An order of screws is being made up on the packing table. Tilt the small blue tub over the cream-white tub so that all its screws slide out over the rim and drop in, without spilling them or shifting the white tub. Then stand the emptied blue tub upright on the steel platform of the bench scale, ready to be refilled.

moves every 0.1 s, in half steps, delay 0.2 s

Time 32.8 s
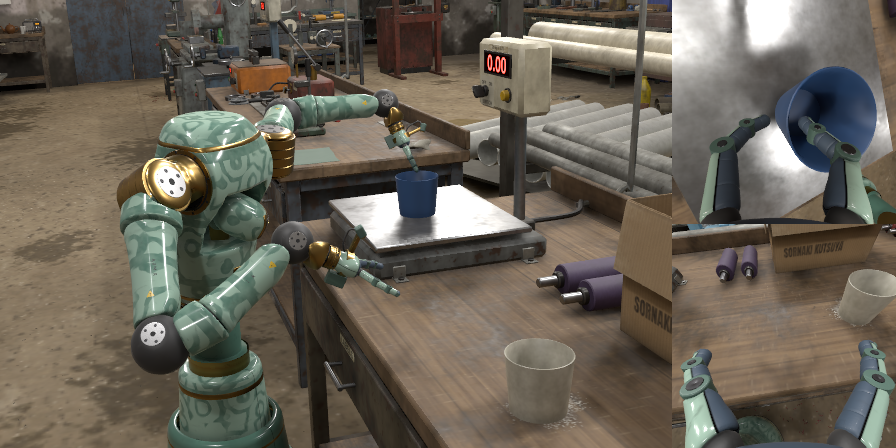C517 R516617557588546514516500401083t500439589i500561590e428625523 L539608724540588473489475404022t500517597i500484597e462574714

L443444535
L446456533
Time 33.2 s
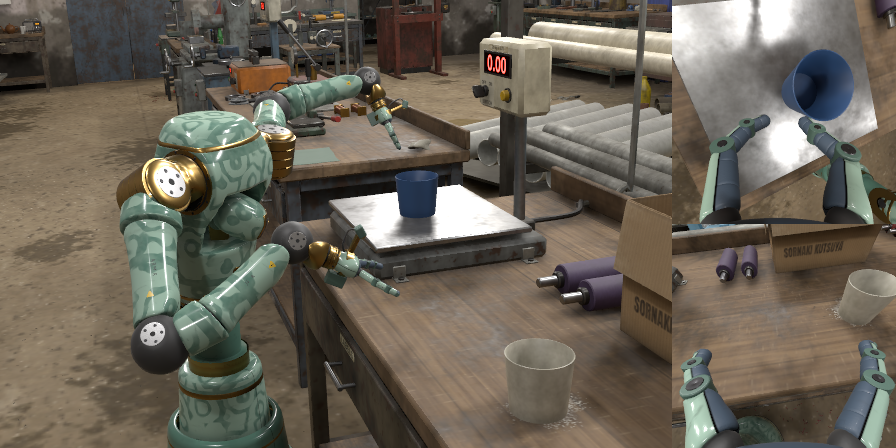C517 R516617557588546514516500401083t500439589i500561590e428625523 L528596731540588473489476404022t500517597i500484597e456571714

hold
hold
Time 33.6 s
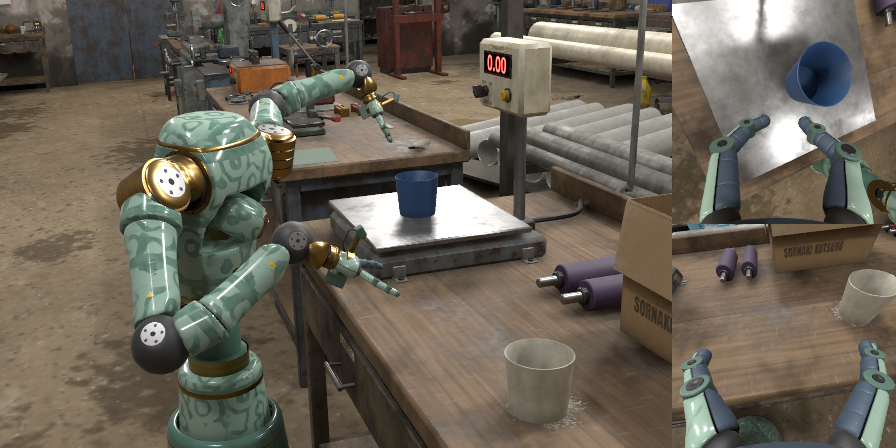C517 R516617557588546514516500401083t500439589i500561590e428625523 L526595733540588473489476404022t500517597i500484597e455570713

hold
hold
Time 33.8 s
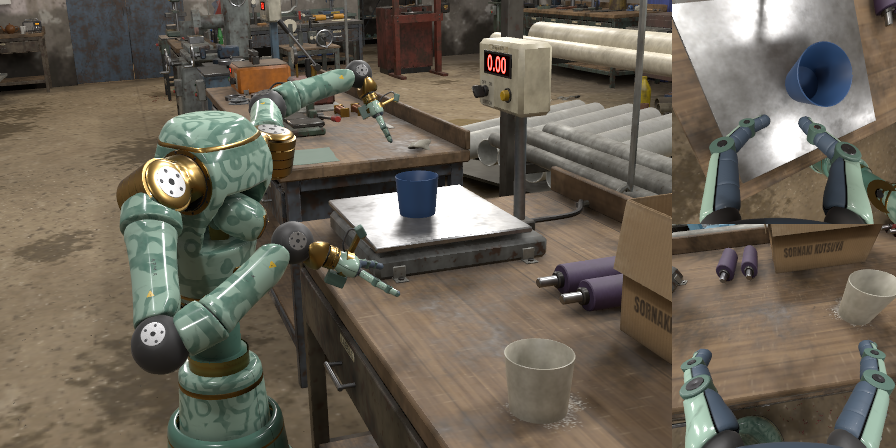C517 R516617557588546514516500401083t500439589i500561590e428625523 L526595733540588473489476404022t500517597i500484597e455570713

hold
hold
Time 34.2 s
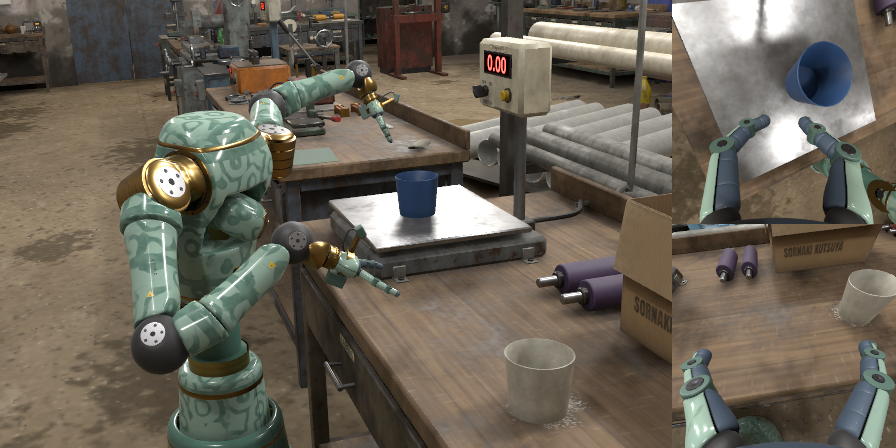C517 R516617557588546514516500401083t500439589i500561590e428625523 L526595733540588473489476404022t500517597i500484597e455570713

hold
hold
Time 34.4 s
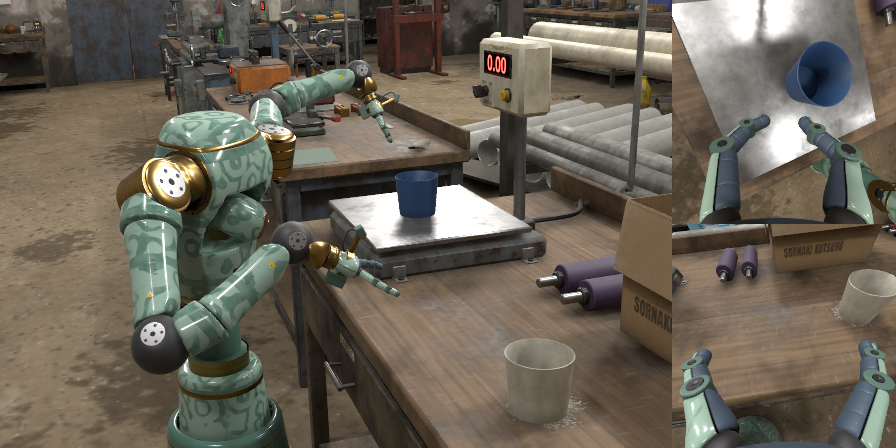C517 R516617557588546514516500401083t500439589i500561590e428625523 L526595733540588473489476404022t500517597i500484597e455570713

hold
hold
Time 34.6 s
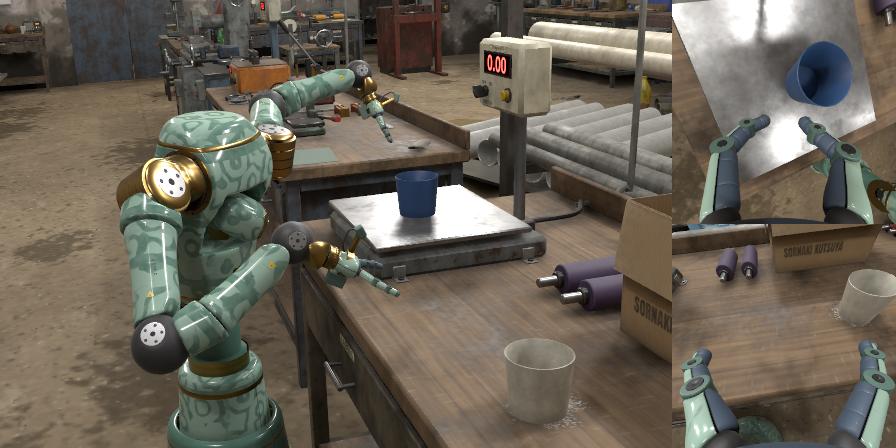C517 R516617557588546514516500401083t500439589i500561590e428625523 L526595733540588473489476404022t500517597i500484597e455570713

hold
hold
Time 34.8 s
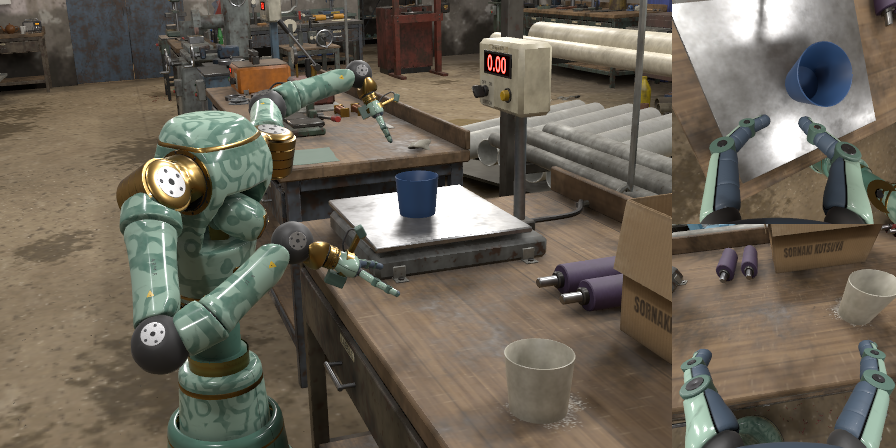C517 R516617557588546514516500401083t500439589i500561590e428625523 L526595733540588473489476404022t500517597i500484597e455570713

done
